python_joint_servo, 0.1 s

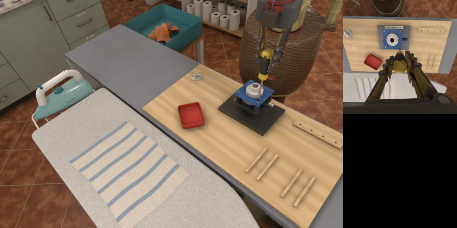R joints 0 3 22 89 0 65 17, 574 -3 292, 0 0 -100, 30 96 0, 31. Torso joints 247. Camera 1192 33 747, -56 -35 -75, -41 90 -12
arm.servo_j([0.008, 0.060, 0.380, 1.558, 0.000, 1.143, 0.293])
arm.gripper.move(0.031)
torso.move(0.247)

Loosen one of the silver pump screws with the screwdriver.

arm.servo_j([0.007, 0.064, 0.379, 1.554, 0.002, 1.146, 0.843])
arm.gripper.move(0.022)
